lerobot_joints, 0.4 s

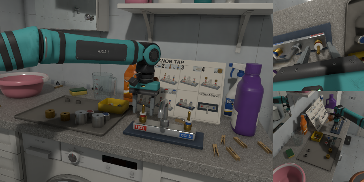R joints 30 9 85 0 86 -35, 663 -342 89, 0 0 -100, -9 100 0, 57. Camera -70 -622 381, 89 38 -26, 40 -91 4
{"j1.pos": 29.6, "j2.pos": 9.2, "j3.pos": 84.9, "j4.pos": 0.1, "j5.pos": 85.9, "j6.pos": -34.7, "grip.pos": 52}

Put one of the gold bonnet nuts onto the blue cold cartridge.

{"j1.pos": 29.3, "j2.pos": 9.1, "j3.pos": 80.4, "j4.pos": 0.1, "j5.pos": 90.4, "j6.pos": -34.5, "grip.pos": 52}
